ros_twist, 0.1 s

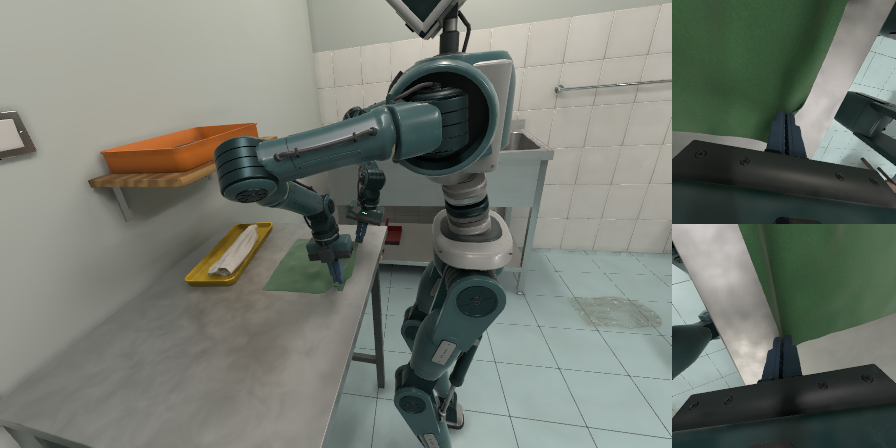R 279 -113 842, 26 1 -97, 97 3 26, 2. L 289 112 841, -14 0 -99, -99 -4 14, 2. Base. Camera 55 773 1330, 29 -86 -42, -96 -27 -10

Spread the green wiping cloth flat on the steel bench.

right_twist: {linear: {x: -0.010, y: 0.000, z: 0.000}, angular: {x: -0.04, y: 0.00, z: 0.00}}
right_gripper: {position: 0.042}
left_twist: {linear: {x: -0.012, y: 0.000, z: -0.001}, angular: {x: 0.00, y: -0.04, z: 0.00}}
left_gripper: {position: 0.040}
cmd_vel: {linear: {x: 0.000, y: 0.000}, angular: {z: 0.00}}
